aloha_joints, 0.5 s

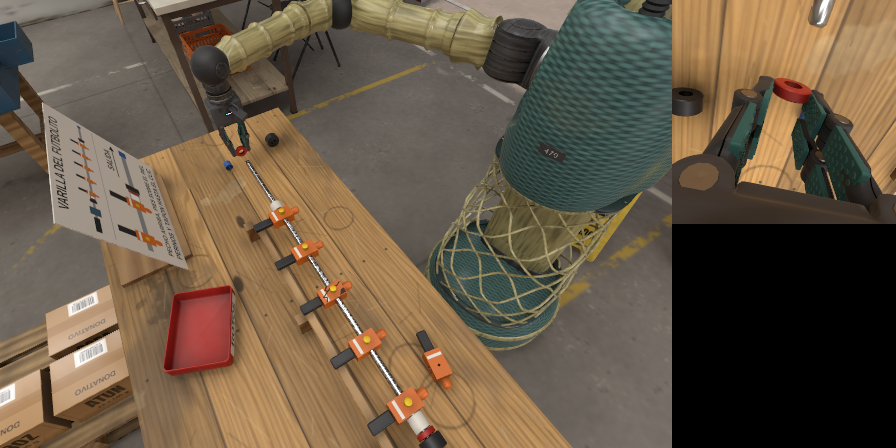R joints 97 77 87 91 92 94 -65, 694 -639 91, 0 1 -100, 98 -19 -1, 29. Torso joints 566. Base. Camera 983 158 734, -38 -48 -79, -75 66 -4
[1.690, 1.346, 1.521, 1.592, 1.604, 1.639, -1.137, 0.26, 0.566, 0.000, 0.000, 0.000]

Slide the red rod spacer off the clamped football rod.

[1.699, 1.449, 1.481, 1.536, 1.584, 1.613, -1.296, 0.00, 0.566, 0.000, 0.000, 0.000]
